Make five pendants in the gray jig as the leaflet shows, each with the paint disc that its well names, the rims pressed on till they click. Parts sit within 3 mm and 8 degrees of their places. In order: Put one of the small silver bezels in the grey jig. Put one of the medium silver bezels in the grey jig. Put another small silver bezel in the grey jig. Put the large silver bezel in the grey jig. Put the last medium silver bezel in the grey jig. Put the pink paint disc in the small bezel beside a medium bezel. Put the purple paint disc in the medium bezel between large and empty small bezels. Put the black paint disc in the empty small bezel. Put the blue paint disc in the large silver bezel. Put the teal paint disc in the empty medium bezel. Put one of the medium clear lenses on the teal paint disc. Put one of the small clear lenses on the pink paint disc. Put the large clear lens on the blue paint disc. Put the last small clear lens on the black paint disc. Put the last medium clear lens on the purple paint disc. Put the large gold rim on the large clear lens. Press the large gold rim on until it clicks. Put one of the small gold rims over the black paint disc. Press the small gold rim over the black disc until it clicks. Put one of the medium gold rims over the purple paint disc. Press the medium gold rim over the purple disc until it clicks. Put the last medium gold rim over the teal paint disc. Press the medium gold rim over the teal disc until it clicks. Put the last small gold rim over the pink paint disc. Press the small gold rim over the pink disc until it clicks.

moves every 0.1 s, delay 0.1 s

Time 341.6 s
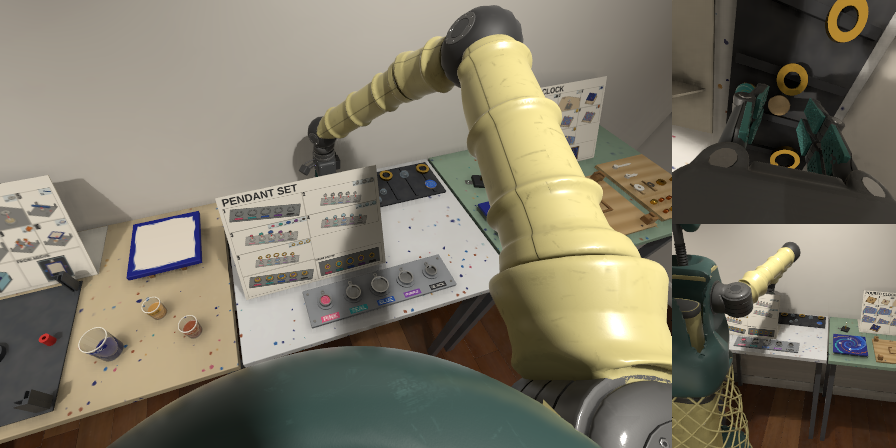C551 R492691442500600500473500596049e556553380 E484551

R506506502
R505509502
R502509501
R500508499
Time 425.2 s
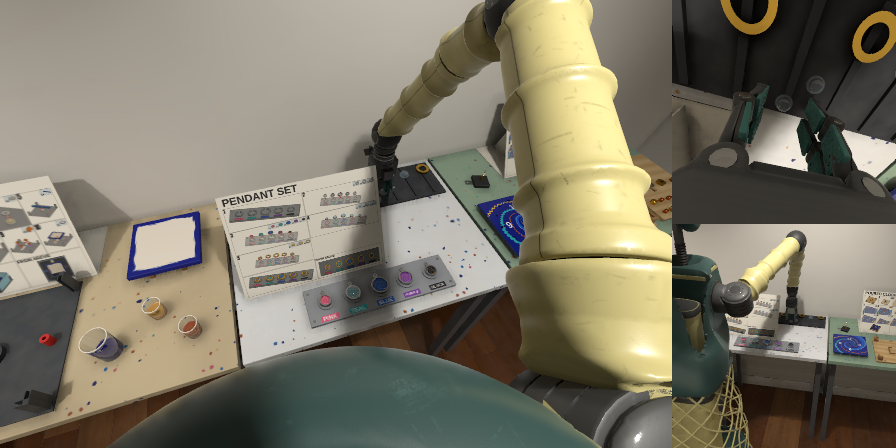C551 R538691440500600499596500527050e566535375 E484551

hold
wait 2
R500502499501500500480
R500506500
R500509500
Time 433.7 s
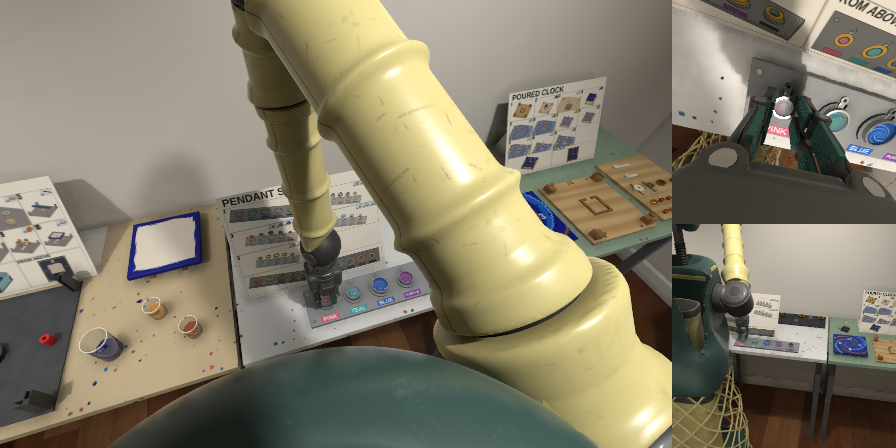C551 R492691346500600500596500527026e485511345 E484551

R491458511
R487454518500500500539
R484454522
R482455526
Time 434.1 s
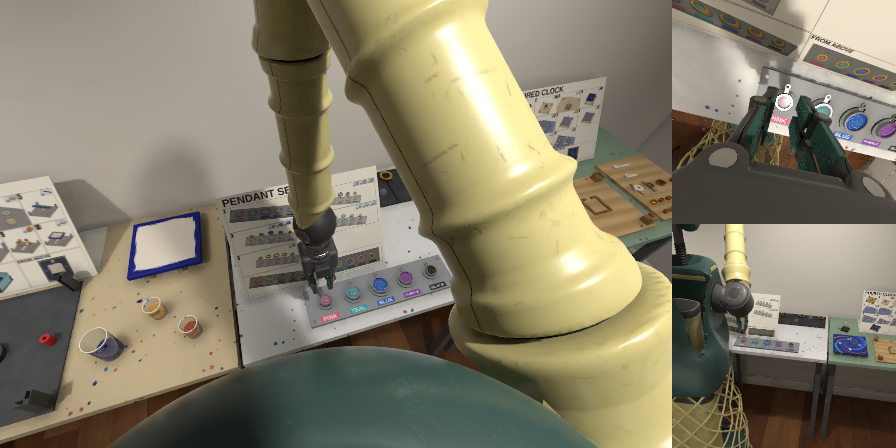C551 R488675350500600501596500527027e493497340 E484551

R480456528
R480457527
R479457528
R479458529e528482494
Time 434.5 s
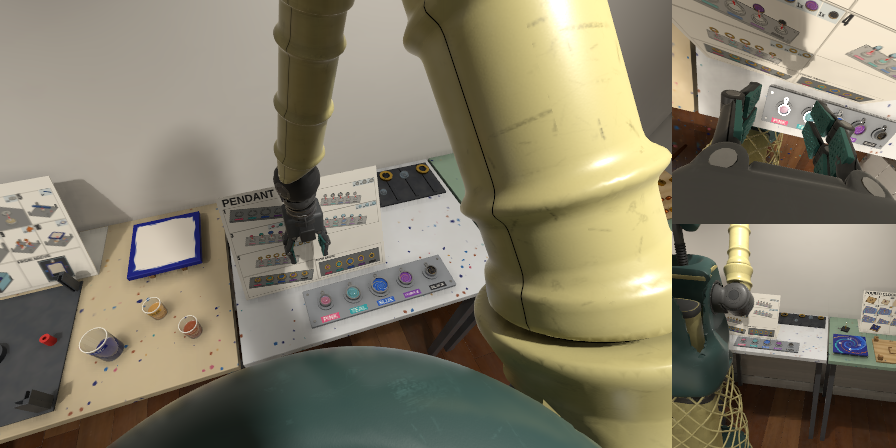C551 R481656362500600500596500527065e507484335 E484551

R479459530e525486496
R479461530e520490496
R477462532e516493498
R476464534e511498501
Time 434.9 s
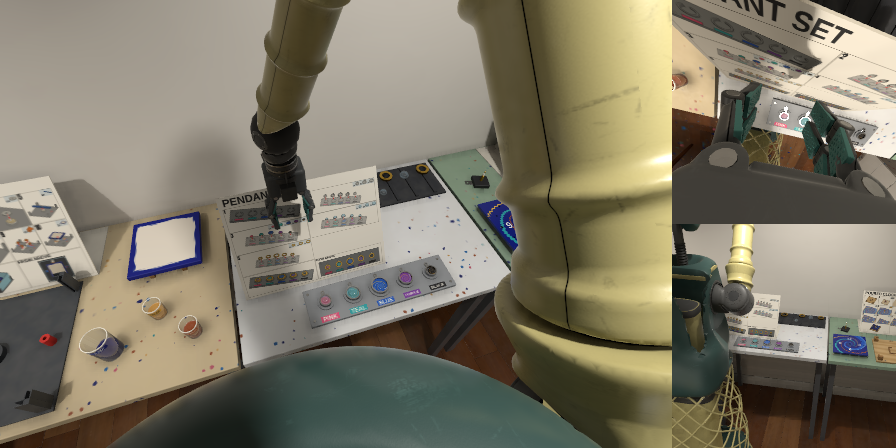C551 R472638374500600500596500527065e517477332 E484551

R475471537e505503506
R473478541e499510512
R472489544e492518518
R471499545e487525522
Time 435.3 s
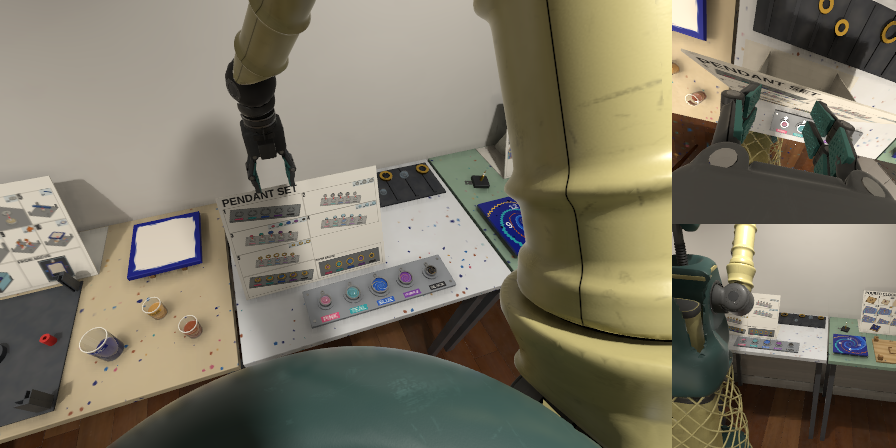C551 R460624393500600500596500527065e519480337 E484551

R471513542e482532525
R472524540e478537527
R475534535e477541527
R477540530e478542524
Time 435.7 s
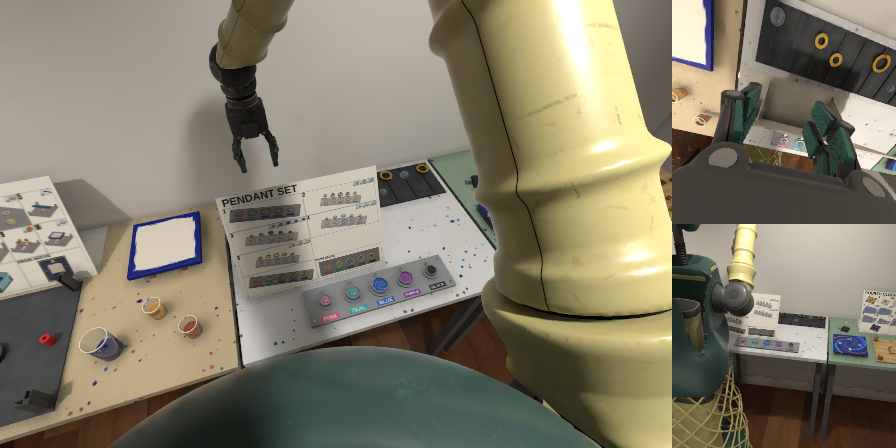C551 R450629409500600499596500527065e513491345 E484551

R479545525e478544522
R481546522e479544520
R482549520e480546519
R483550519
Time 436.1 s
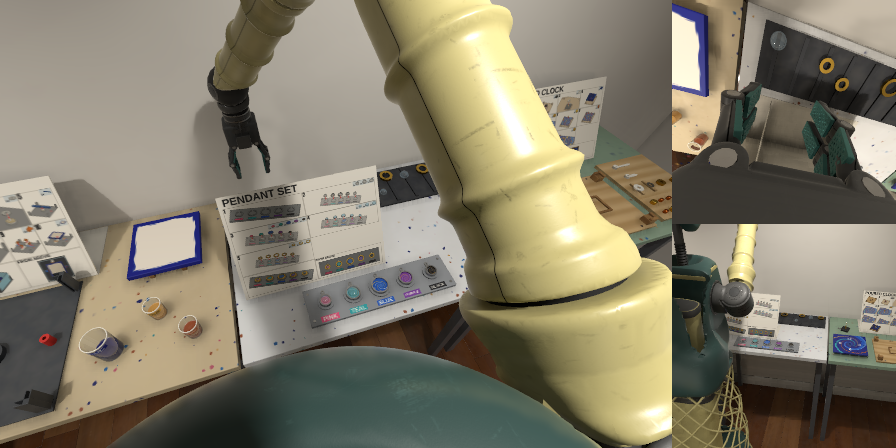C551 R441647421500600499596500527065e504510356 E484551

R484551518
R484551516
R484551516
R484550516
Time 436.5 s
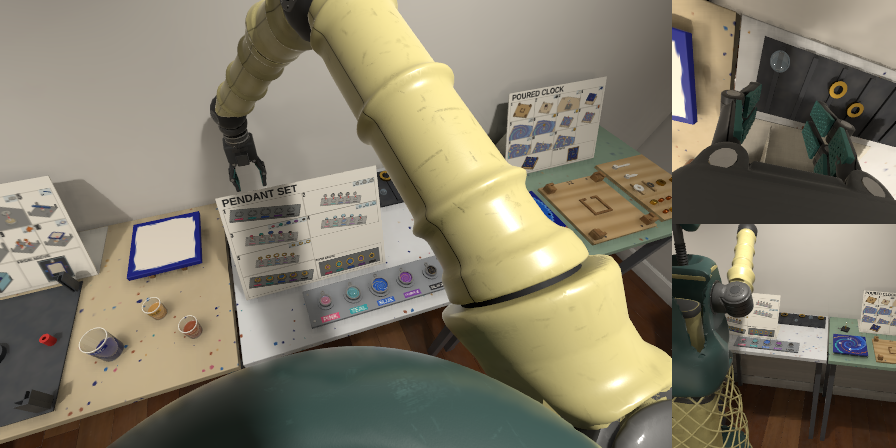C551 R434668429501600499596500527065e497532362 E484551

R485545515
R487538512
R492525509
R495516505
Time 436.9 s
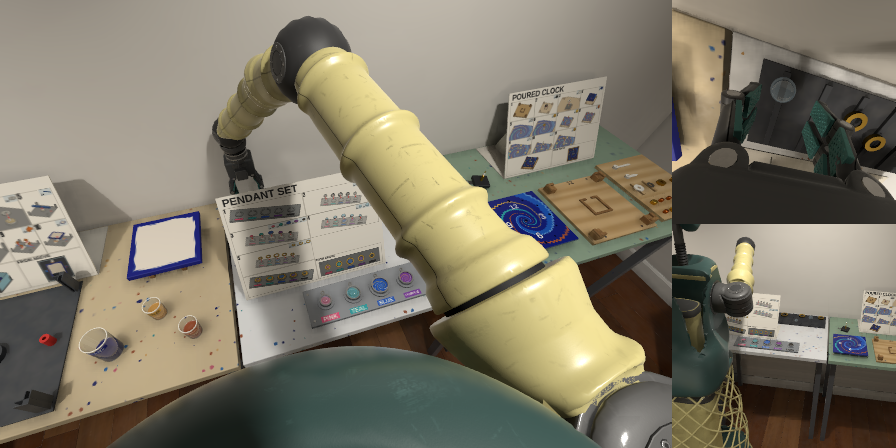C551 R428688436501600499596500527065e490557366 E484551

R497507502
hold
hold
hold
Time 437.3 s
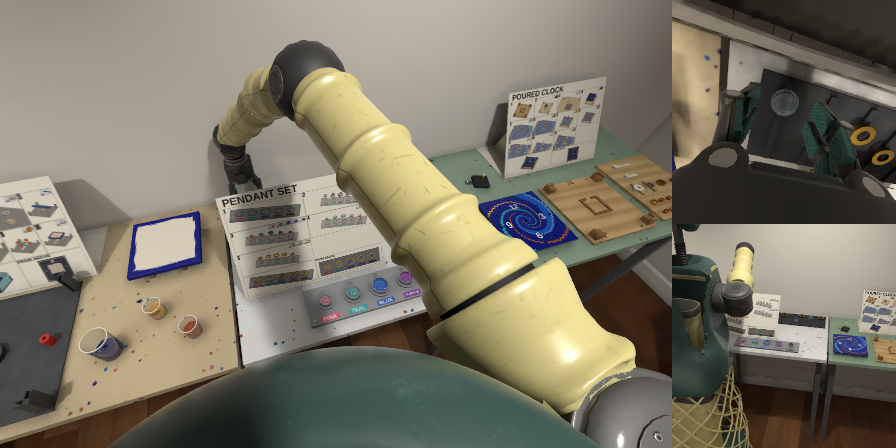C551 R427691437500600500596500527065e489559366 E484551

hold
hold
hold
R501503501500500500480
R501507502
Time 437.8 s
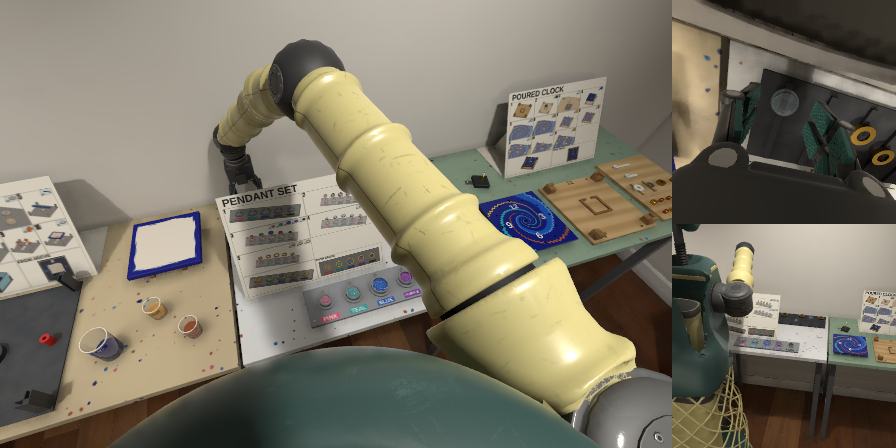C551 R427691438500600500596500527061e489559366 E484551

R501510501
R500510500
R500508500
R500505500
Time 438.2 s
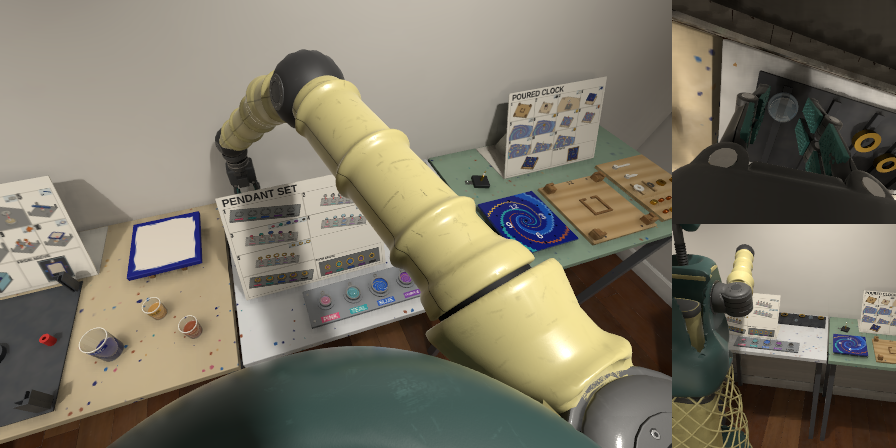C551 R427695438500600500596500527045e489562366 E484551

hold
hold
R499500500500500500483
hold
R500500499
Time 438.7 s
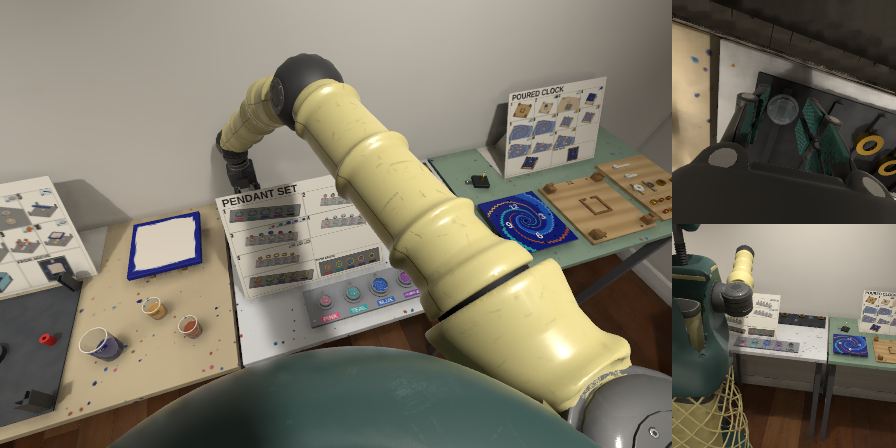C551 R427696438500600500596500527045e489564366 E484551

hold
hold
hold
hold
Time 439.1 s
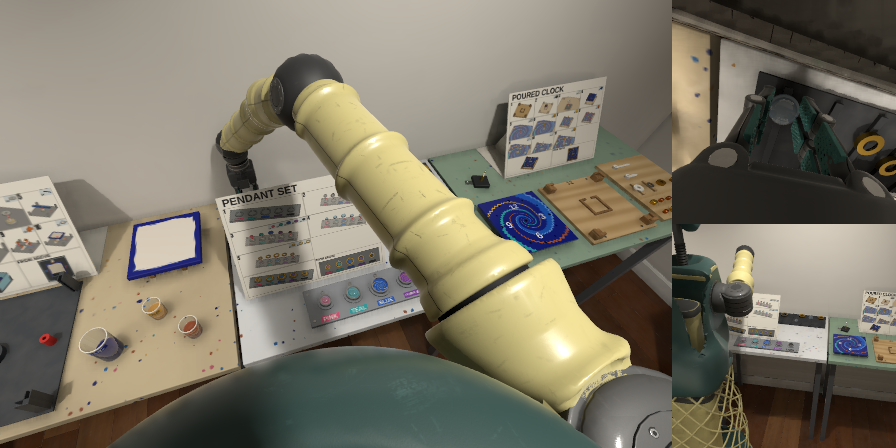C551 R427696438500600500596500527033e489563366 E484551

hold
R500500500500500500494
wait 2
R500494500
R500487499
R502474499e508477501
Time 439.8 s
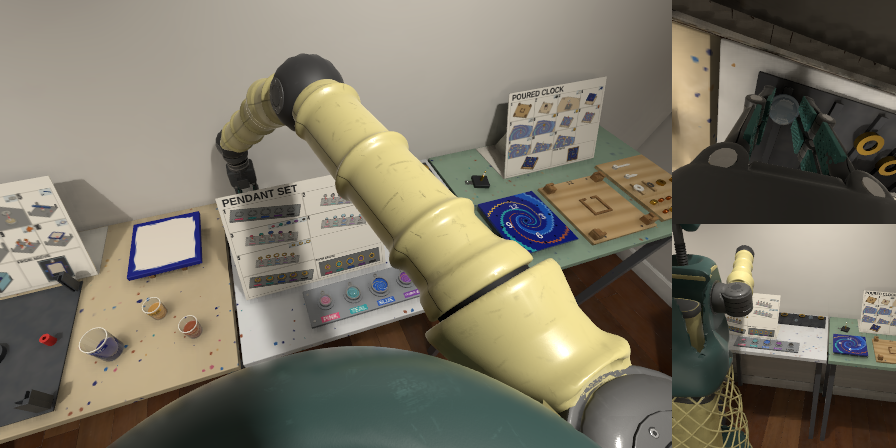C551 R427694438500600500596500527033e489561366 E484551

R506464497
R512455494
R518451489
R523449487
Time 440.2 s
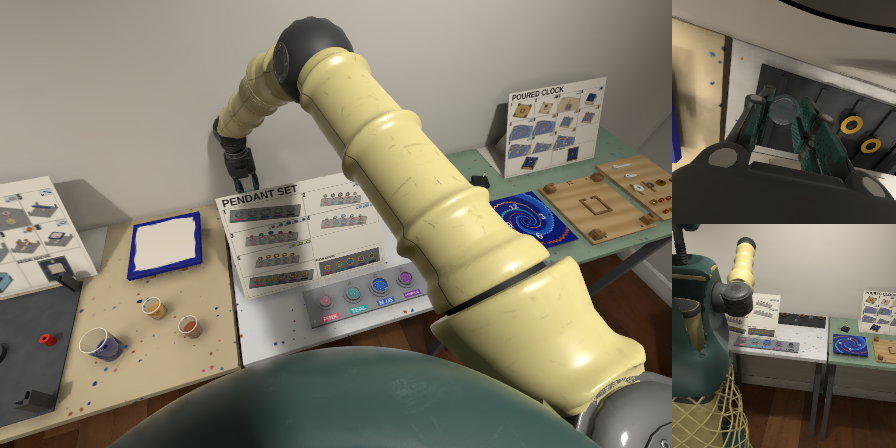C551 R431679436500600501596500527033e494542365 E484551

R526451485
R528453484
R528453484
R528454484e528454488
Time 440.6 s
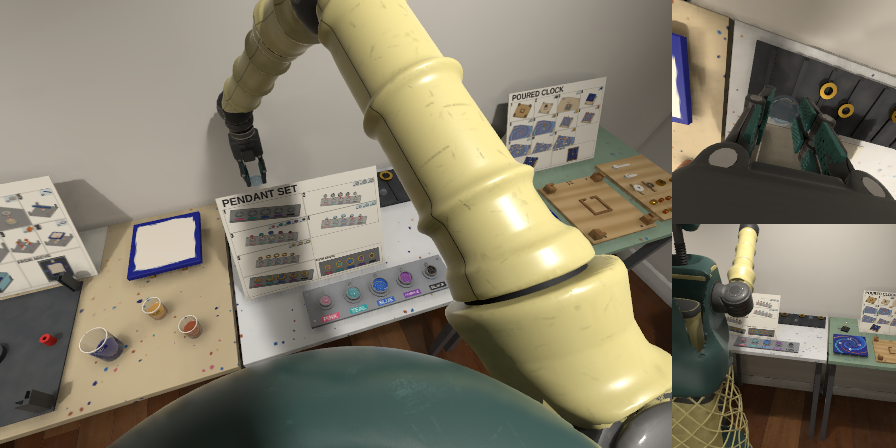C551 R442658429500600501596500527033e504519360 E484551

R529454483
R530455482
R530456480
R531458478
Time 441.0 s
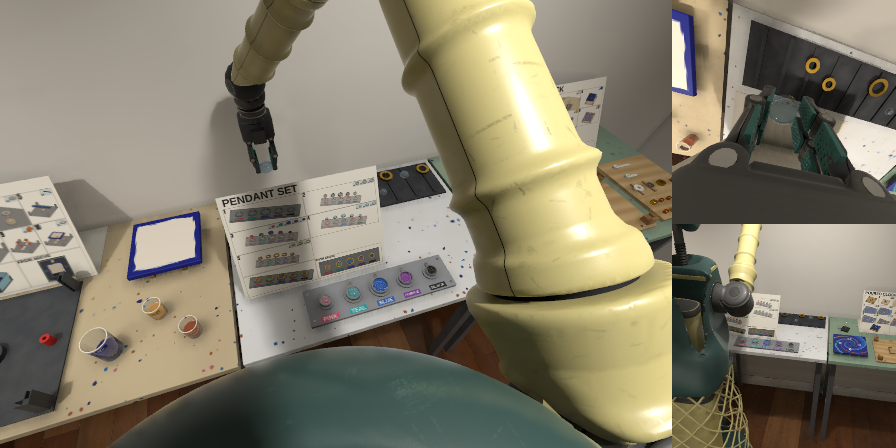C551 R454639422499600501596500527033e516499352 E484551

R532461475
R535467472
R537474467
R539485463e529470477
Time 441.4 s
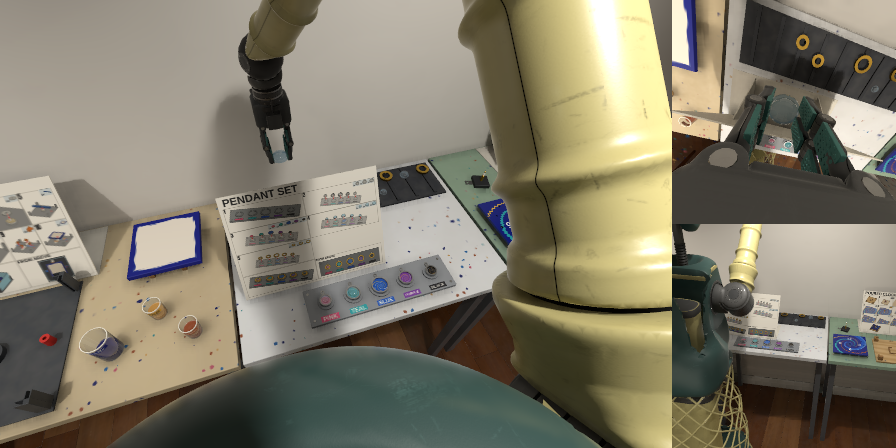C551 R466625412499600501596500528033e525486344 E484551

R539494461e526476479
R539505461e521481483
R538514462e516487487
R535522464499500499500e510493493
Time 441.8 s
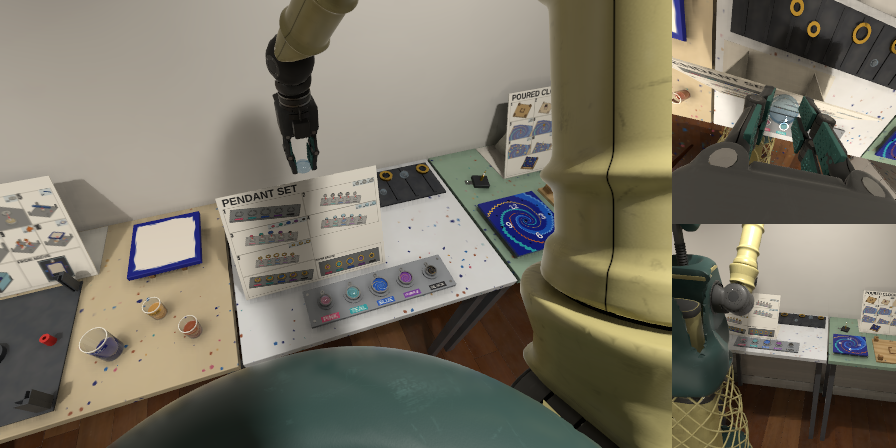C551 R482622396499600501596500528033e536475335 E484551

R534529467e505498498
R532534471e500503504
R531538475
R530540478
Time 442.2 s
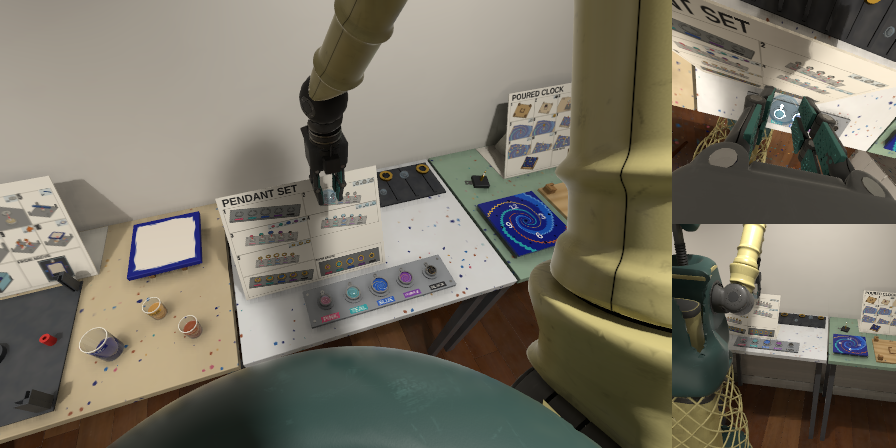C551 R498636380500600500596500528033e538475335 E484551

R528542479
R527544480
R527544482
R527545483
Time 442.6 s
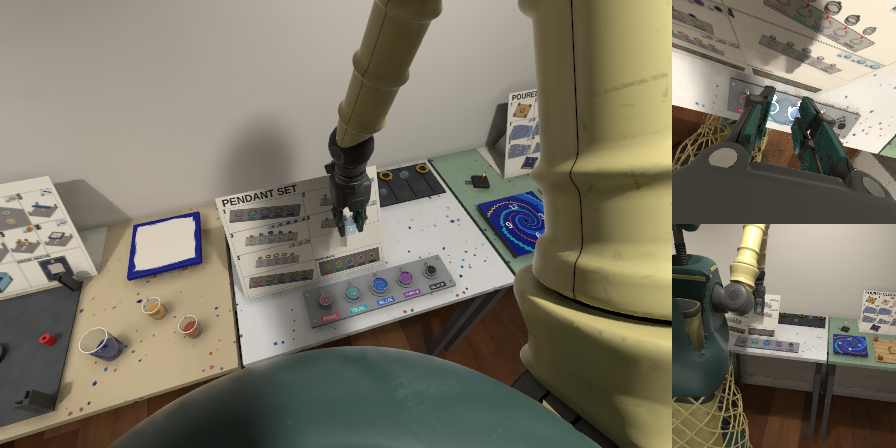C551 R509652372500600500596500527033e534480341 E484551

R526545483
R526545482
R525543482500500500500
R523539483
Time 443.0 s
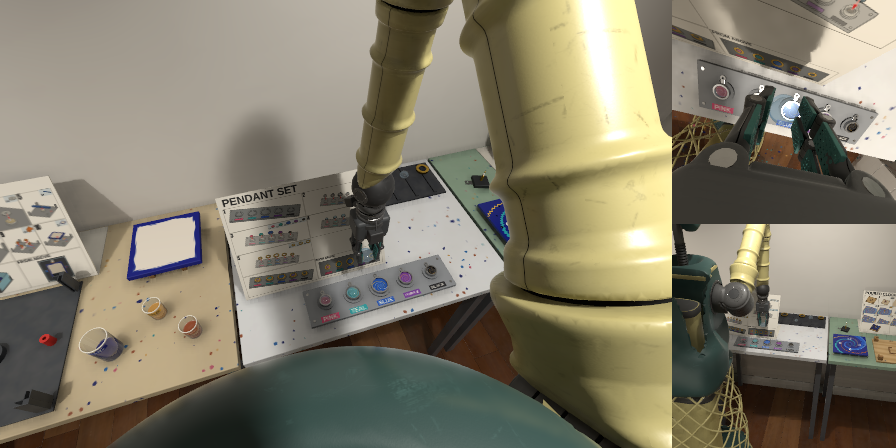C551 R520672365500600500596500527033e525494351 E484551

R520533486
R515522489
R509513493
R504505496
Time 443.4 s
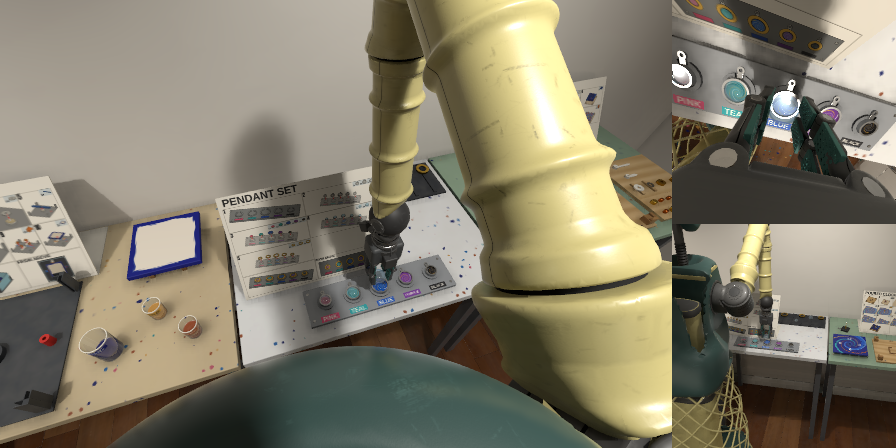C551 R529686358500600500596500527033e520508359 E484551

hold
hold
hold
hold
hold
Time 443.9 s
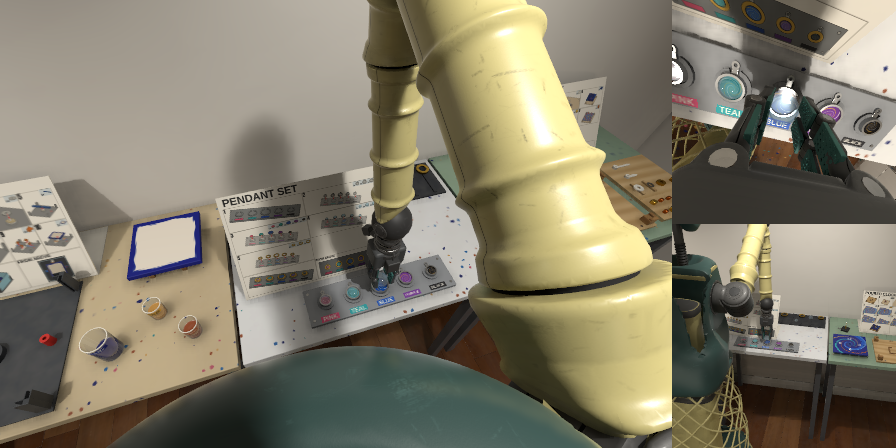C551 R530688358501600500596499527033e519510360 E484551

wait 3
R500504499
R500509499
R500512499
R500512499
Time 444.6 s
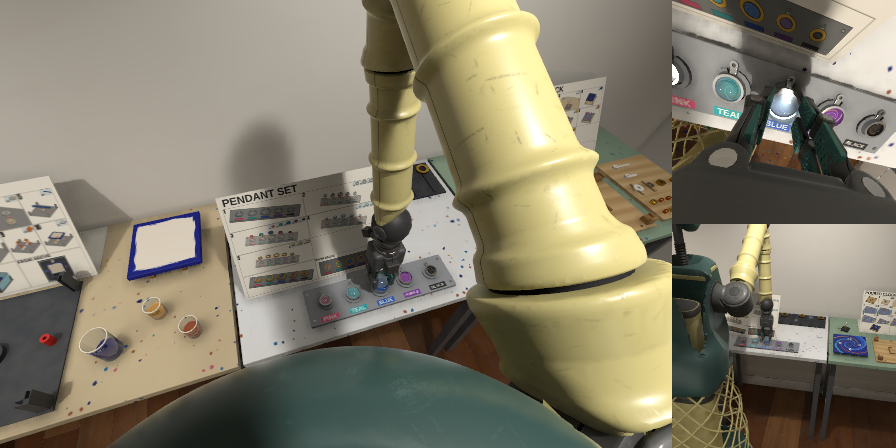C551 R530691357501600500596499527033e518513362 E484551

R500510499
R500506500
R500505500
R500505500
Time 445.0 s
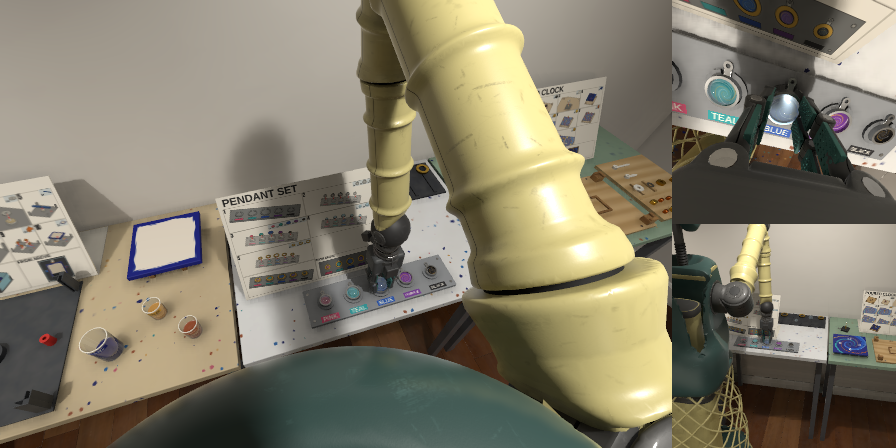C551 R530694357501600500596499527033e516517363 E484551

hold
R500501500
hold
hold
R500500500
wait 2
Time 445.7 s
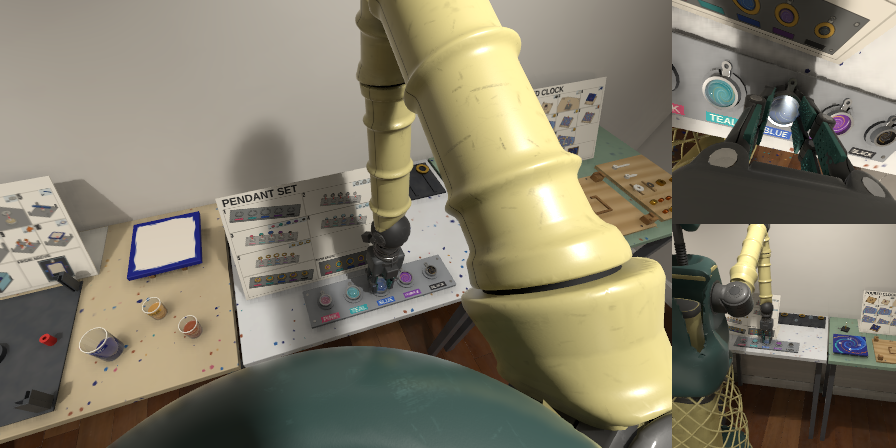C551 R530695357501600500596500527033e516517364 E484551

hold
R500500500500500500510
R500500500500500500508
hold
hold
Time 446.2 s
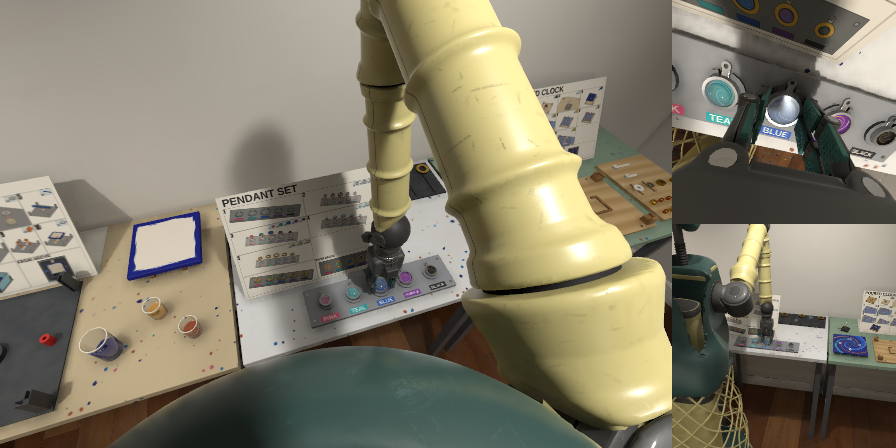C551 R530695357500600500596500527041e516517364 E484551

hold
hold
R500495500
R500488500
R502478502
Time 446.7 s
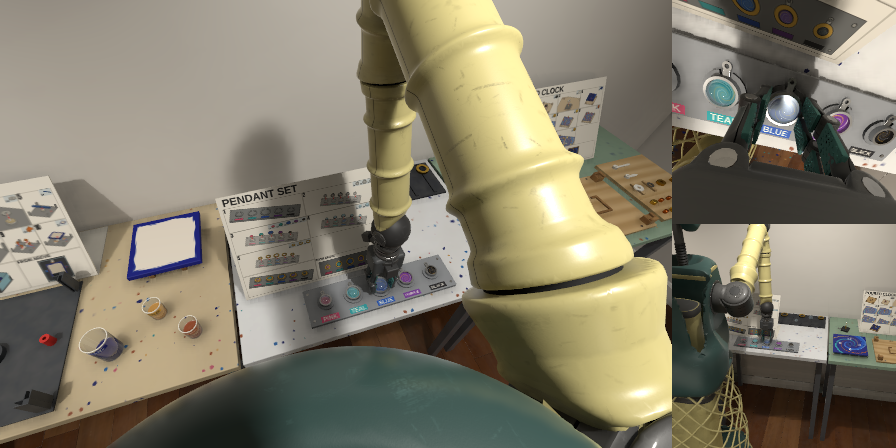C551 R531693357501600500596499527041e516516363 E484551

R507469506500500500508
R518467518
R528471528
R533479536
